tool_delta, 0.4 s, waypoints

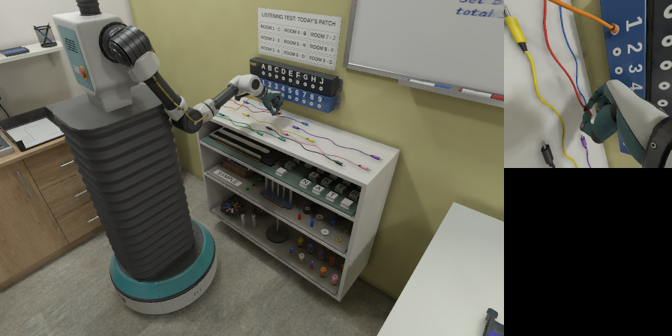R 103 650 1335, 51 84 -20, 36 1 93, 2, tips 18 33 107, 18 56 109, 7 45 62, -10 42 56, -22 42 51. Base. Camera 1549, -2 58 81, 100 3 0

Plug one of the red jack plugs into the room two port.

R500508468476503461499t502518488i504482487m500500500r499502500l501499501 B500500500
